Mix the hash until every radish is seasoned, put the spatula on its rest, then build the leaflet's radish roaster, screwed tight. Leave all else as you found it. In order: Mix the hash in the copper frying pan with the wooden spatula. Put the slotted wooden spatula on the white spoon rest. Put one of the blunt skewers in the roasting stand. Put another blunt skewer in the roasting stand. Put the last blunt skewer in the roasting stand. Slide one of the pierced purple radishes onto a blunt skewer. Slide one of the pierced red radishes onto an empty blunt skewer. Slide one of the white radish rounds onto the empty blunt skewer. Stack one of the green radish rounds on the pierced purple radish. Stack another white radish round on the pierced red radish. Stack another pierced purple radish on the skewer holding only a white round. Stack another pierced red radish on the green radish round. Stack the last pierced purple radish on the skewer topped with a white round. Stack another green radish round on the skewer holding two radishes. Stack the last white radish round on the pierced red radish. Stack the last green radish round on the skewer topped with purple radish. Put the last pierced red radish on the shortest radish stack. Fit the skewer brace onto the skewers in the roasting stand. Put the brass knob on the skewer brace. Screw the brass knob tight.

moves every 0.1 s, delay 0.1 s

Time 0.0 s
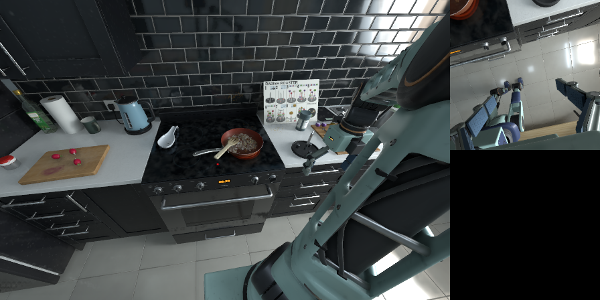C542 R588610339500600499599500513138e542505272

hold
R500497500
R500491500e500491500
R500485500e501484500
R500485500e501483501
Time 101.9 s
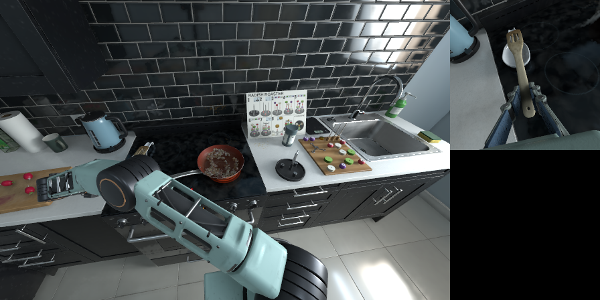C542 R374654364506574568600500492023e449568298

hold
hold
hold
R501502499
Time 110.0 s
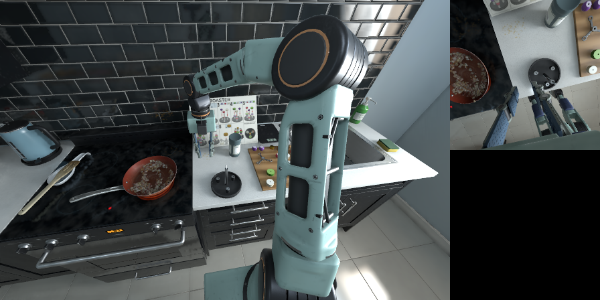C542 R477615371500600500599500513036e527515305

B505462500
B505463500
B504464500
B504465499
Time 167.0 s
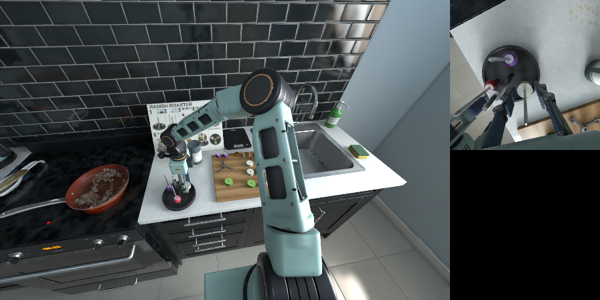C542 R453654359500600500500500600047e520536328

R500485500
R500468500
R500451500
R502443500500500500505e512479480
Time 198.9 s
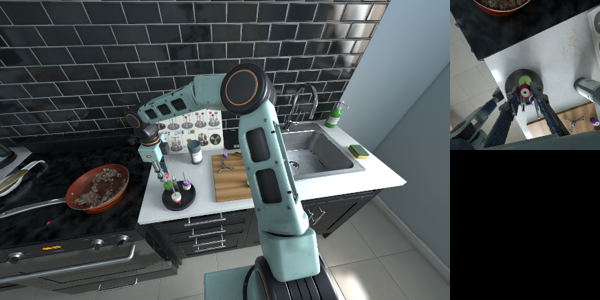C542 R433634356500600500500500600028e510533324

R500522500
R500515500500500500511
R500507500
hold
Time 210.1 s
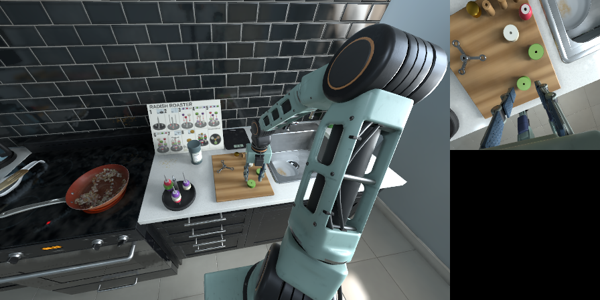C542 R532649364500600499600500496052e548517303

hold
hold
hold
R499507501
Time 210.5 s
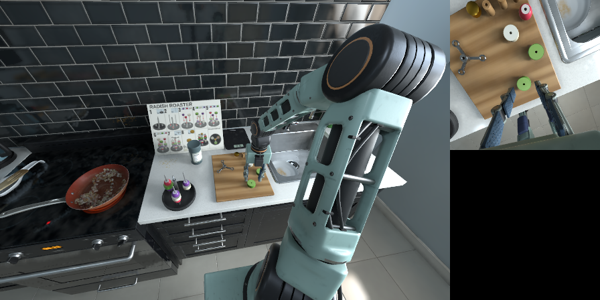C542 R532649364500600500600500496052e547517303

R498514502
R498519502
R499519500
R499516499
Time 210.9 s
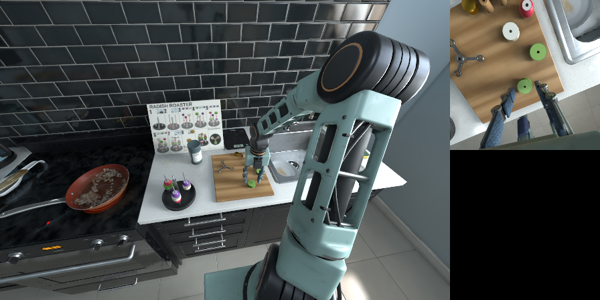C542 R531654364500600500600500496052e547519307

R500512500
R500506500
R500502500
hold
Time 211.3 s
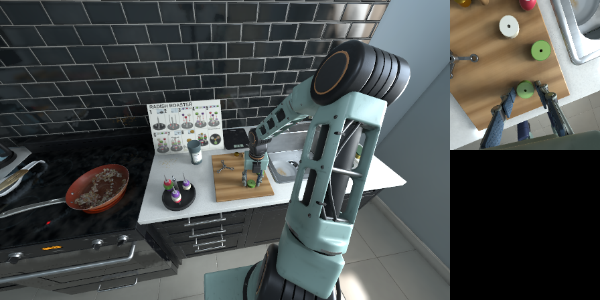C542 R531660364500600500600500496052e548522310

R500500500500500500483
hold
hold
hold
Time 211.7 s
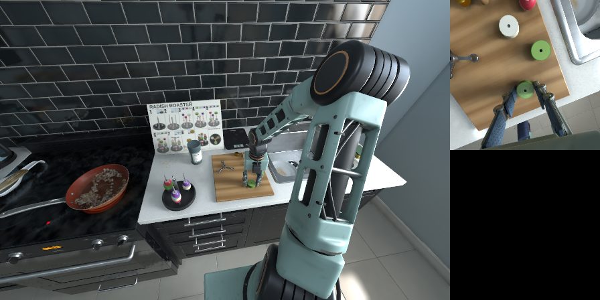C542 R531660364500600500600500496041e547522310

hold
hold
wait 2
R500485500
R496471500
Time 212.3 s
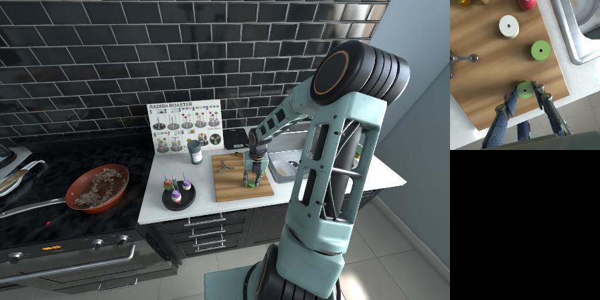C542 R531660364500600500600500496040e547522310

R478463499500501500500
R460464499500503500500
R447466499499504500500e479489488
R443470498499504501500
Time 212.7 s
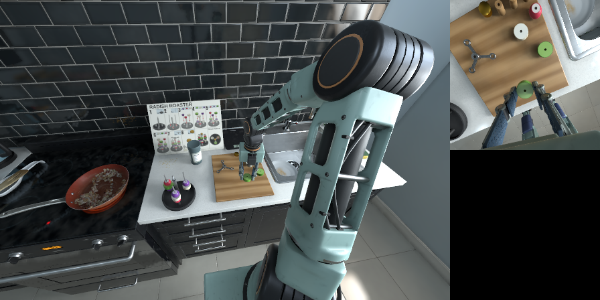C542 R522645364500600501600500494040e542515302

R443471499500504501500
R443471499500504501500
R442471499500504500500
R443472499499504500500
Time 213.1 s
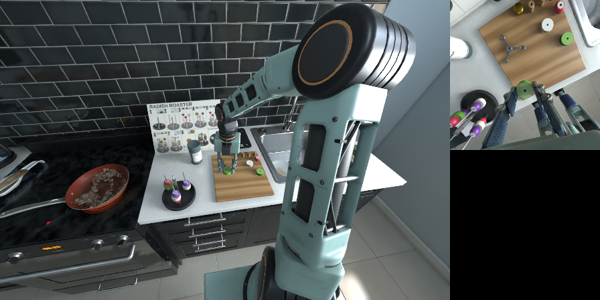C542 R498632364500600500599500488039e532512300

R440477499499505501500
R439484499500506501500
R445494499500506501500e480510516
R451500499500506501500e481512517
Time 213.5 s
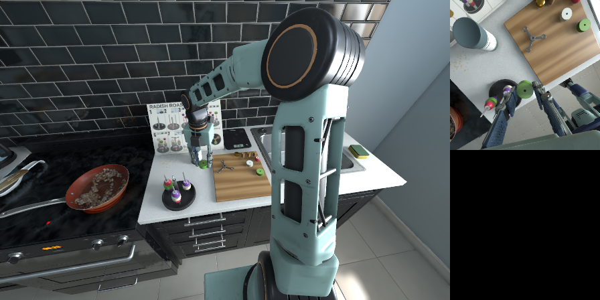C542 R472622364501600500598499480039e522514303

R464502499500505501500e484510513
R476502499
R488501500
hold
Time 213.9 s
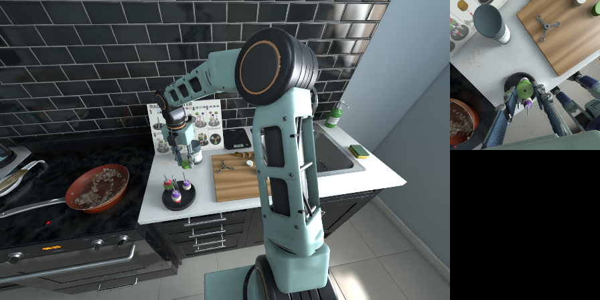C542 R456622363501600500596499473039e515518309

hold
hold
hold
R497505492
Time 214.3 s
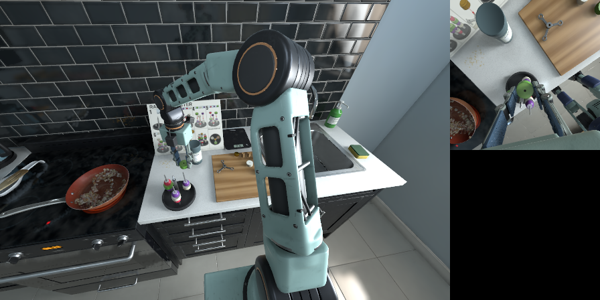C542 R455623364500600500596500474039e515519309

R495510485
R496513487
R499514494
R500519498
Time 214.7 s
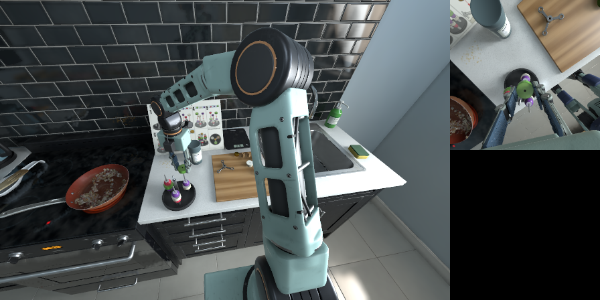C542 R453626360500600500596500474039e514518308

R500524499
R500528499
R500529500
R500523500
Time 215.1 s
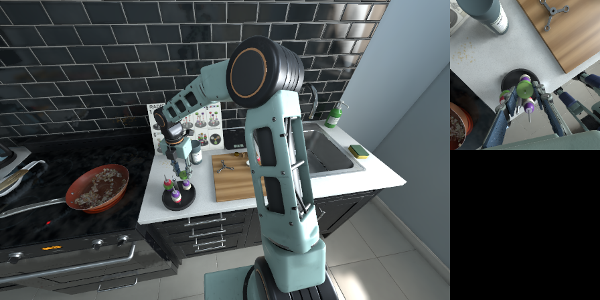C542 R453636359500600500596500474039e512521312

R500516500501500500511
R500508499
R500503500500500500500
R500500500
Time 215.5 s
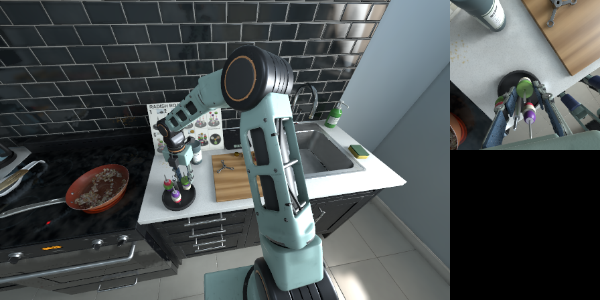C542 R453644359500600500596500474047e511523314

hold
hold
R500486500
R500470500
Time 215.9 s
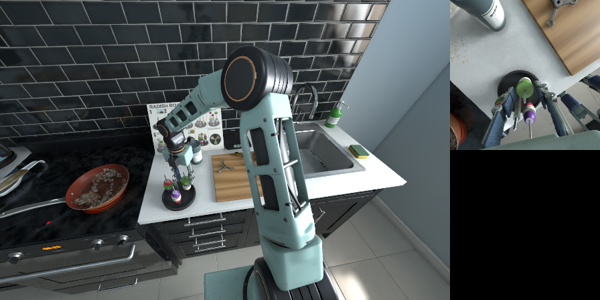C542 R453644359500600500596500474051e511523314

R501454500500500500497e511486484
R507447503500499500500
R526463513500497500500
R545484524500494500500
